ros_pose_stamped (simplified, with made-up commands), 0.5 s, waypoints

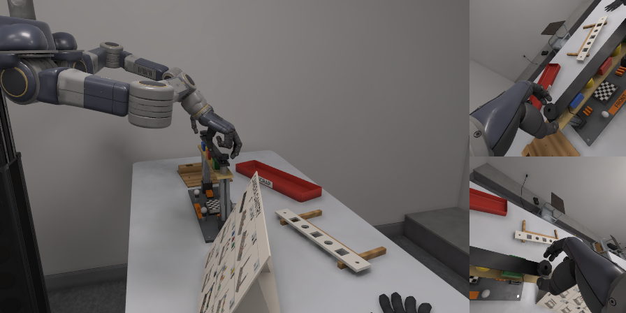R 550 -86 1025, 0 0 -100, 95 -30 0, 45, tips 15 17 124, 24 76 126, 6 77 126, -10 40 66, -21 39 59. L 547 263 1024, 0 1 -100, -95 31 0, 44, tips 15 -17 124, 24 -76 125, 6 -76 126, -10 -41 65, -21 -39 60. Base. Camera 334 -1144 1340, 22 93 -29, 97 -24 -2
right_pose: {position: {x: 0.5505, y: -0.0861, z: 1.0246}, orientation: {x: 0.807, y: 0.590, z: 0.001, w: 0.002}}
right_gripper: {position: 0.0447}
right_thumb: {thumb_x: 0.0153, thumb_y: 0.0168, thumb_z: 0.1243}
right_index: {index_x: 0.0240, index_y: 0.0763, index_z: 0.1255}
right_middle: {middle_x: 0.0059, middle_y: 0.0766, middle_z: 0.1255}
right_ring: {ring_x: -0.0100, ring_y: 0.0404, ring_z: 0.0657}
right_little: {little_x: -0.0212, little_y: 0.0394, little_z: 0.0589}
left_pose: {position: {x: 0.5469, y: 0.2629, z: 1.0242}, orientation: {x: -0.589, y: 0.808, z: 0.004, w: 0.002}}
left_gripper: {position: 0.0440}
left_thumb: {thumb_x: 0.0152, thumb_y: -0.0171, thumb_z: 0.1242}
left_index: {index_x: 0.0238, index_y: -0.0762, index_z: 0.1254}
left_middle: {middle_x: 0.0060, middle_y: -0.0761, middle_z: 0.1255}
left_ring: {ring_x: -0.0098, ring_y: -0.0408, ring_z: 0.0655}
left_little: {little_x: -0.0211, little_y: -0.0390, little_z: 0.0596}
base: {forward: 0.0000, left: 0.0000, turn_left: 0.000}

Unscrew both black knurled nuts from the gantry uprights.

right_pose: {position: {x: 0.5499, y: -0.0848, z: 1.0230}, orientation: {x: 0.960, y: 0.281, z: -0.003, w: 0.003}}
right_gripper: {position: 0.0441}
right_thumb: {thumb_x: 0.0156, thumb_y: 0.0169, thumb_z: 0.1243}
right_index: {index_x: 0.0239, index_y: 0.0764, index_z: 0.1255}
right_middle: {middle_x: 0.0059, middle_y: 0.0765, middle_z: 0.1256}
right_ring: {ring_x: -0.0100, ring_y: 0.0404, ring_z: 0.0660}
right_little: {little_x: -0.0208, little_y: 0.0395, little_z: 0.0590}
left_pose: {position: {x: 0.5474, y: 0.2627, z: 1.0245}, orientation: {x: -0.281, y: 0.960, z: 0.001, w: 0.003}}
left_gripper: {position: 0.0435}
left_thumb: {thumb_x: 0.0153, thumb_y: -0.0171, thumb_z: 0.1243}
left_index: {index_x: 0.0238, index_y: -0.0763, index_z: 0.1254}
left_middle: {middle_x: 0.0060, middle_y: -0.0757, middle_z: 0.1255}
left_ring: {ring_x: -0.0099, ring_y: -0.0400, ring_z: 0.0656}
left_little: {little_x: -0.0209, little_y: -0.0391, little_z: 0.0587}
base: {forward: -0.0006, left: -0.0005, turn_left: 0.000}
